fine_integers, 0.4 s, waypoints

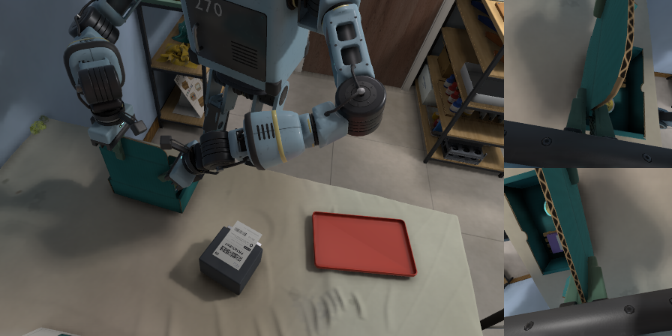R 511 -28 204, 2 -1 -100, 97 23 1, 3. L 483 79 161, 15 -68 -72, -98 -22 0, 7. Base. Camera 866 504 863, -58 -28 -77, -50 86 7
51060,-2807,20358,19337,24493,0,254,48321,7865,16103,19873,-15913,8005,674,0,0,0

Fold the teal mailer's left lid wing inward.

51086,-2158,22550,19376,24533,-77,2154,48247,7671,15803,19882,-15827,7965,0,-77,14,3
